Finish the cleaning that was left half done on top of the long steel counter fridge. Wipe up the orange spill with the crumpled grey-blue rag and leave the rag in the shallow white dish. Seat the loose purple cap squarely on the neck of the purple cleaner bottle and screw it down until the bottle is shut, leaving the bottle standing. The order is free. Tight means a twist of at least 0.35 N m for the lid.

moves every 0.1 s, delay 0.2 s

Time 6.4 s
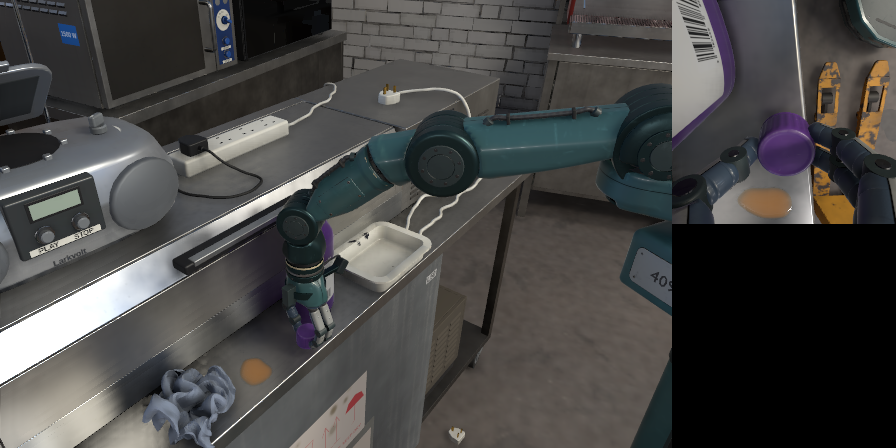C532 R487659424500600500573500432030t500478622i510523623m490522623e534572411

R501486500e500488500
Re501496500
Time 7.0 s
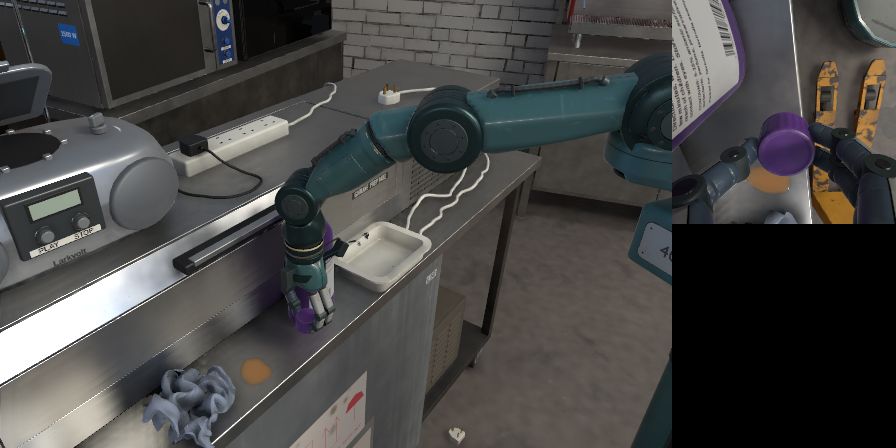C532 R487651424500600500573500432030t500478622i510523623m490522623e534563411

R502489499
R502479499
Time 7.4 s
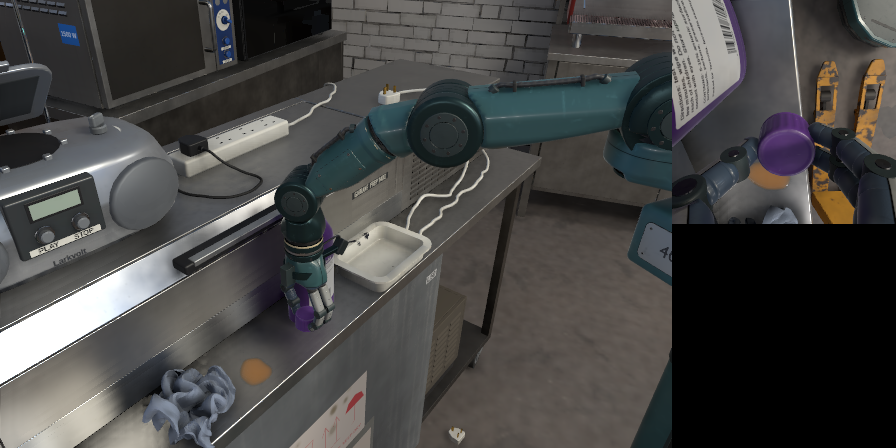C532 R487649424500600500573500432030t500478622i510523623m490522623e534562411

R503451498500505500500
R503448498500506500500
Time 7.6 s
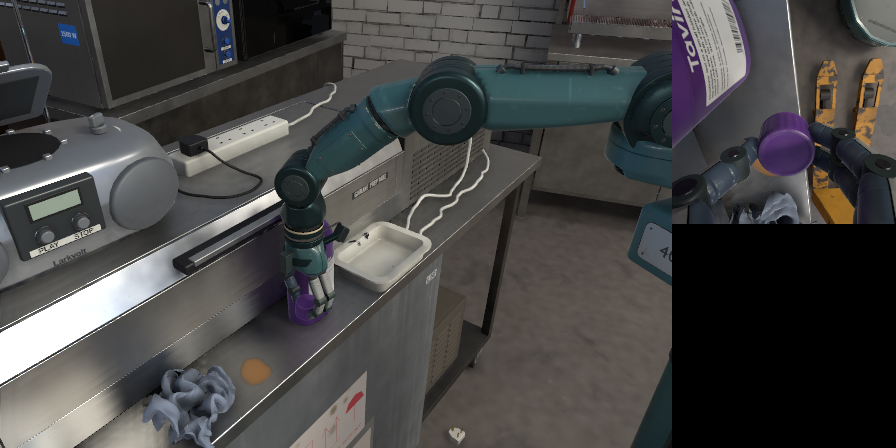C532 R487641424500600500572500431030t500478622i510523623m490522623e534555412

R503447497500507499500
R503447498500508499500
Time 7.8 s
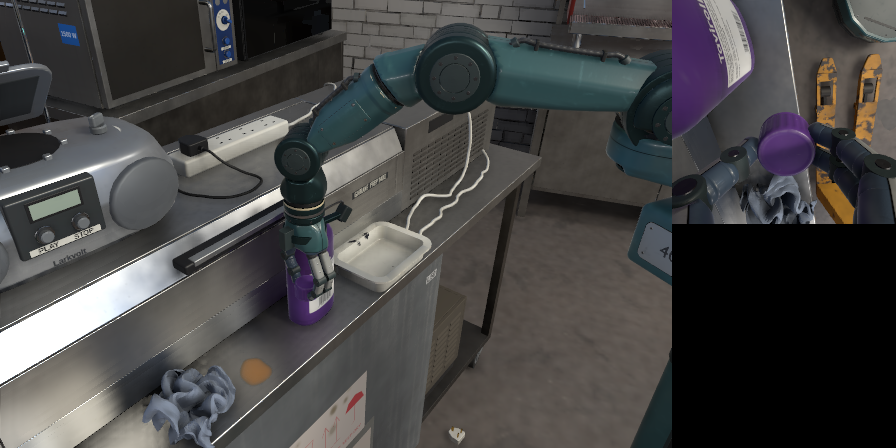C532 R487631423499600500569501428030t500478622i510523623m490522623e535545412

R503448499500508500500
R503451502499508500500
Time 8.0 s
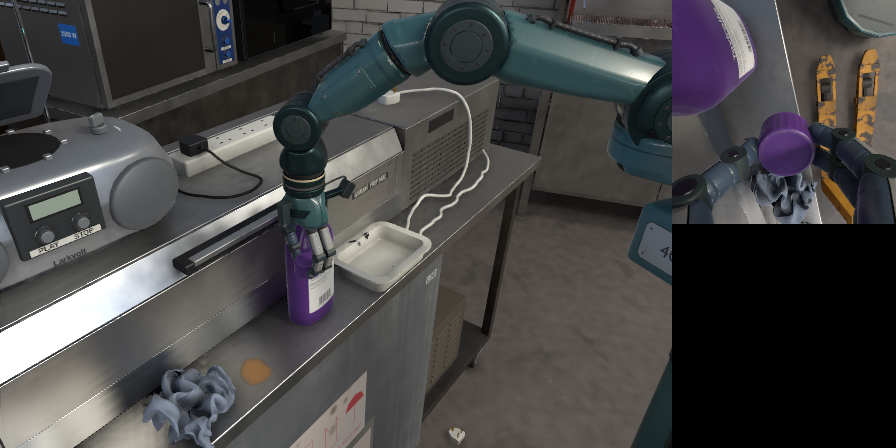C532 R488620423500600501565501424030t500478622i510523623m490522623e537536412

R503459509499508499500
R502469518500508499500
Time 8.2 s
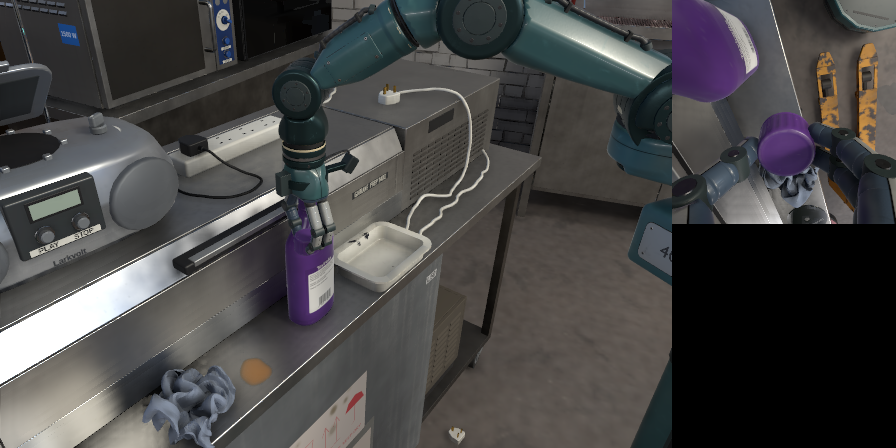C532 R488609423499600501561501420030t500478622i510523623m490522623e539529411

R501480528500507500500
R501489534500507500500
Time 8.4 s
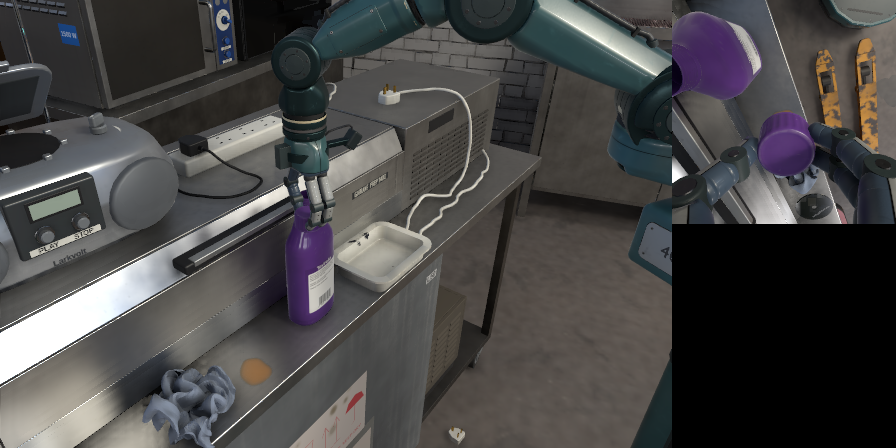C532 R488601426500600500556500417030t500478622i510523623m490522623e541525412

R501497538500507500500
R500503536500507500500
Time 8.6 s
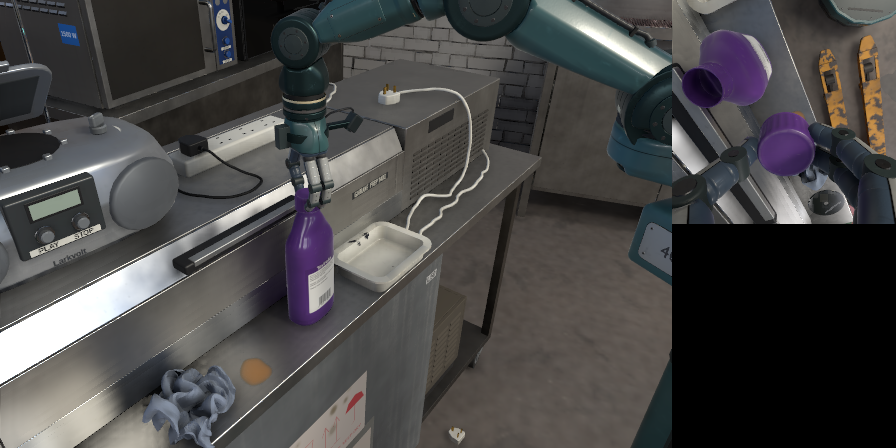C532 R488597432500600500551500414030t500478622i510523623m490522623e542525414

R501504529501505500500
R501502519501503500500
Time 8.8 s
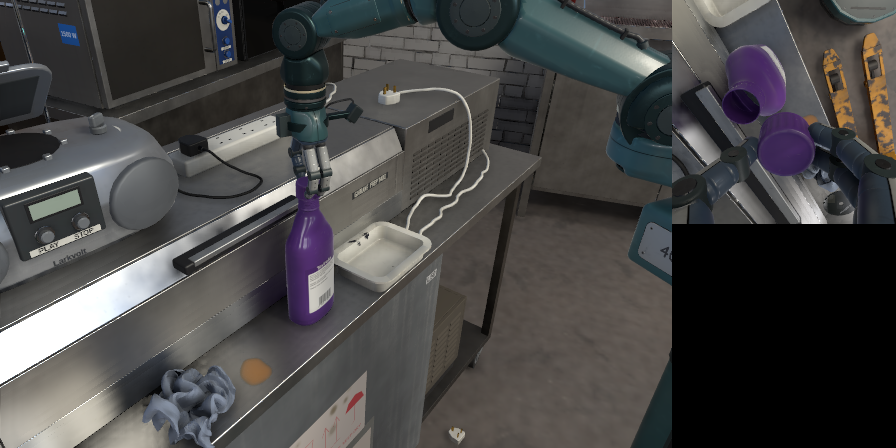C532 R488597441500600500546500411030t500478622i510523623m490522623e541529418

R501500509
hold
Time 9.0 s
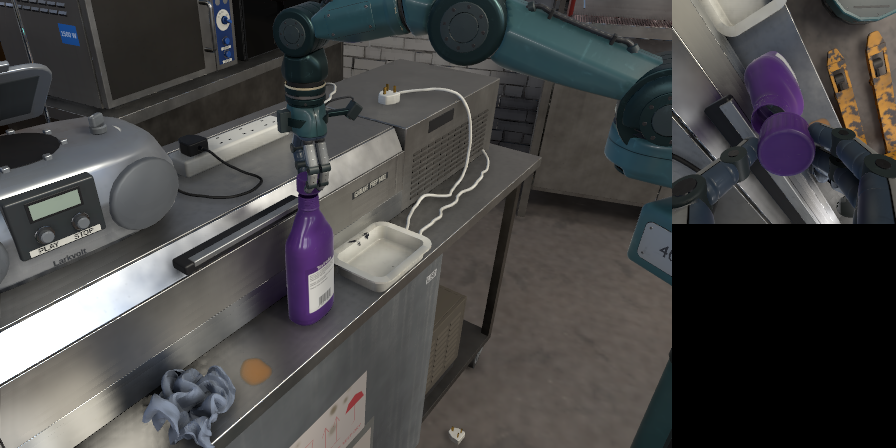C532 R488598446500600500544500410030t500478622i510523623m490522623e540534421

hold
hold
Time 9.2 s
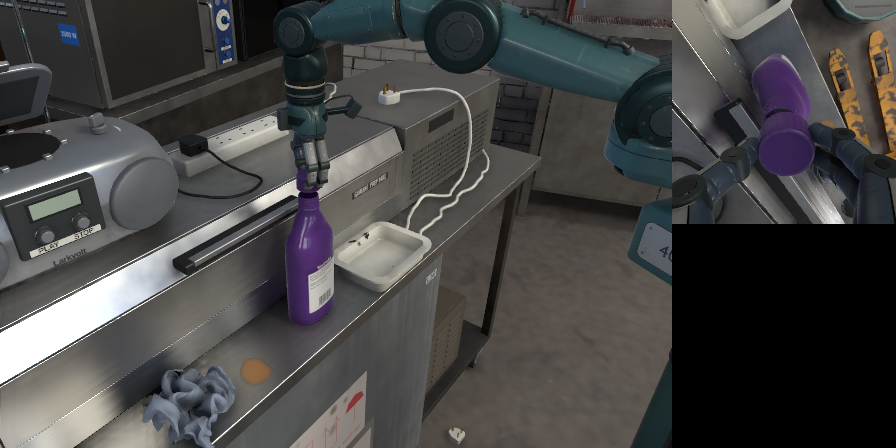C532 R488598448500600500543500410030t500478622i510523623m490522623e540536422

R502505501
R501510502
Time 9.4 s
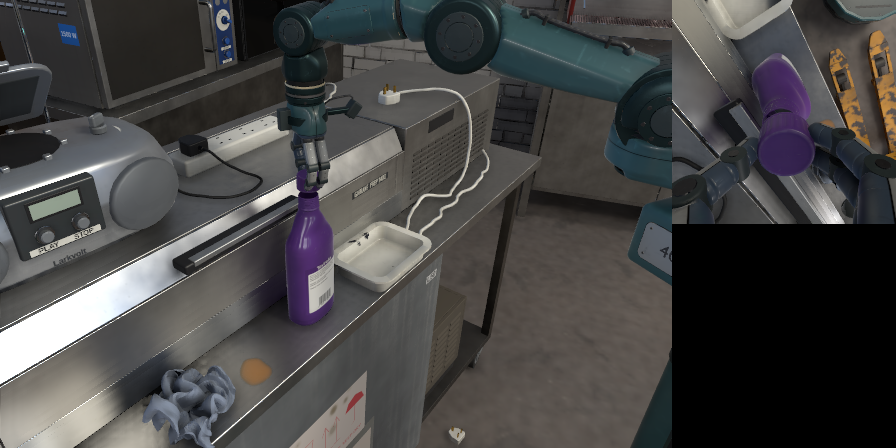C532 R488598448500600500543500410030t500478622i510523623m490522623e540537422

R501513502
R501513500
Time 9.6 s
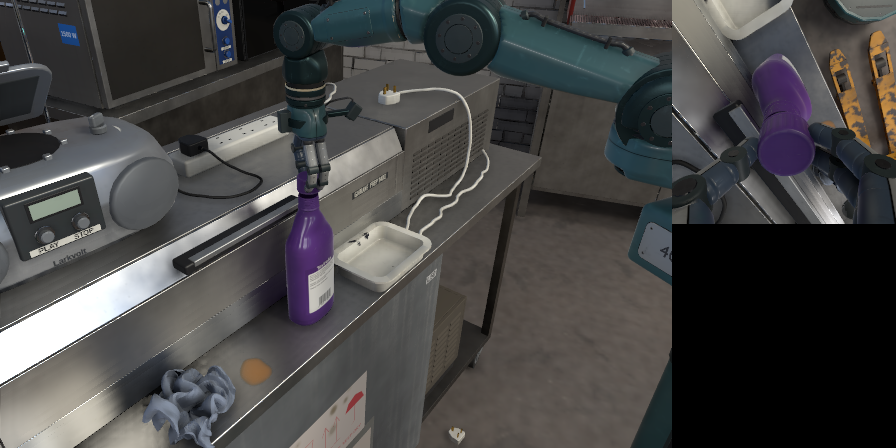C532 R488600448500600500543500410030t500478622i510523623m490522623e540537423

R502512500
R502510499500502501500
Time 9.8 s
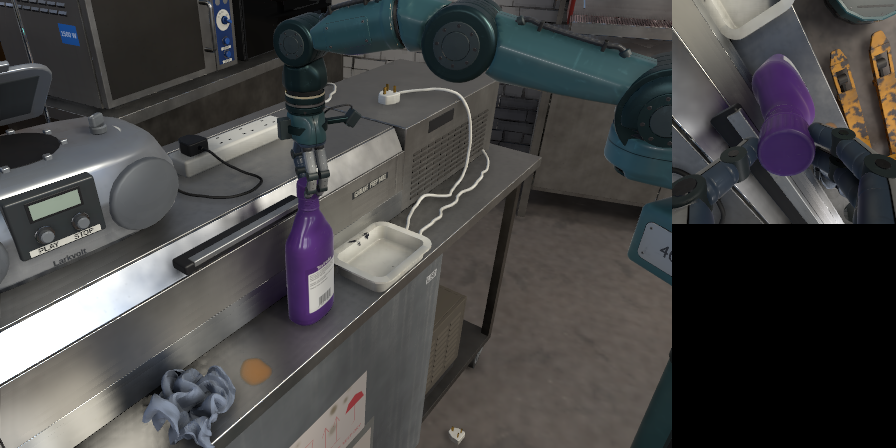C532 R488603449500600500543500410030t500478622i510523623m490522623e539539423

R502507499500512501500
R502503500500524500500
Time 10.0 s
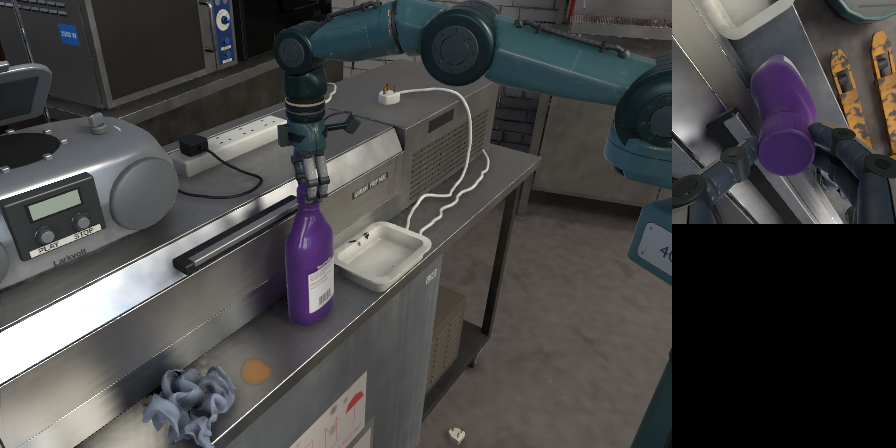C532 R488606449500600500543500410030t500478622i510523623m490522623e539540423

R503502500500537500500
R502503500500546500500
